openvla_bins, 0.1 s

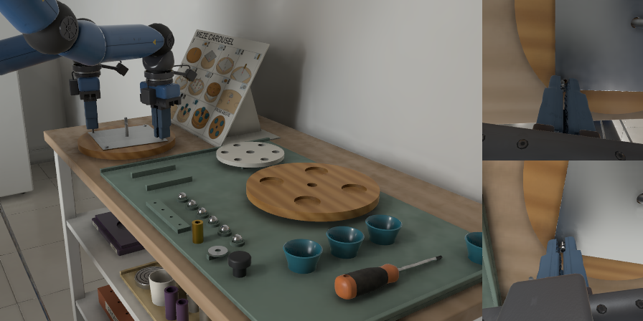R -193 -69 1340, 0 94 34, -75 -22 62, 8. L -380 -95 1395, 0 94 34, 31 32 -89, 8. Base. Camera 429, 0 -94 -34

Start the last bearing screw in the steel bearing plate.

128 128 128 128 128 128 0 128 129 127 128 128 128 1 128 128 128
